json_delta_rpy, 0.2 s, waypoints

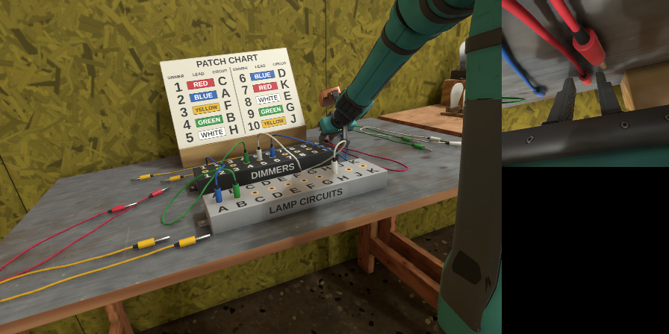R 693 -361 19, 72 -25 -65, 32 95 0, 28. Camera 4 355 312, 81 -46 -36, -53 -84 -11

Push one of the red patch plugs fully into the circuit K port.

{"arm": {"position": {"x": -0.4, "y": -0.2, "z": -3.3}, "rotation": {"roll": -0.1, "pitch": -0.2, "yaw": 0.0}}}
